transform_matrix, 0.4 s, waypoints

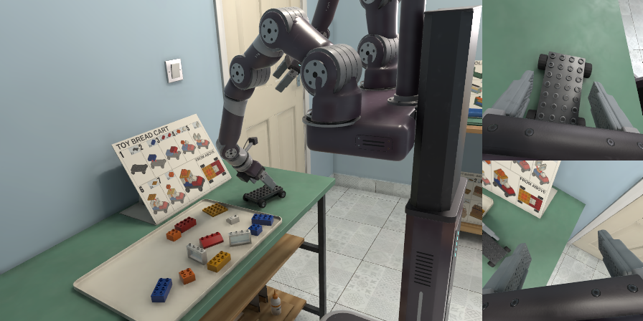R 448 -258 383, 67 14 -73, 53 -78 34, 94. L 406 -38 68, -14 -62 -77, -97 24 -1, 78. Base. Camera -261 983 611, 56 -75 -35, -82 -57 -9
right matrix: 0.521 0.531 0.668 0.448 0.612 -0.778 0.141 -0.258 0.595 0.336 -0.730 0.383; gripper: 0.094
left matrix: -0.189 -0.972 -0.141 0.406 -0.749 0.235 -0.620 -0.038 0.635 -0.012 -0.772 0.068; gripper: 0.078
base: 0.000 0.000 0.000

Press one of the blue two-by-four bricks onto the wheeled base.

right matrix: 0.521 0.530 0.669 0.447 0.613 -0.778 0.140 -0.258 0.594 0.337 -0.730 0.383
left matrix: 0.070 -0.993 0.092 0.459 -0.774 -0.112 -0.624 0.031 0.630 -0.028 -0.776 0.102
